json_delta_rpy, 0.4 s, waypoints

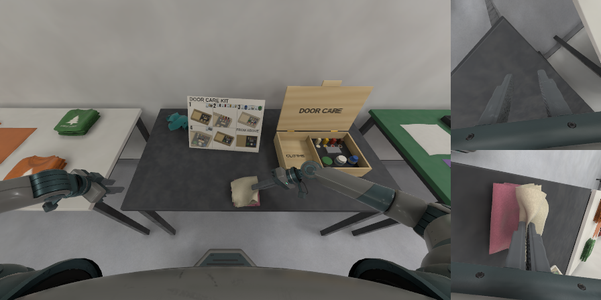R 454 -140 62, 0 77 -64, 1 64 77, 3. L 425 463 141, 42 0 -91, 53 82 24, 42. Base. Head 0 52. Camera 129 1 770, 62 0 -79, 0 -100 0

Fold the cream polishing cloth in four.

{"right": {"position": {"x": 1.2, "y": -8.0, "z": -16.5}, "rotation": {"roll": 5.9, "pitch": -0.5, "yaw": 0.1}}, "left": {"position": {"x": -0.1, "y": 0.1, "z": 0.0}, "rotation": {"roll": 0.5, "pitch": -0.4, "yaw": -0.6}}, "head": {"pan": 0.2, "tilt": 0.0}}
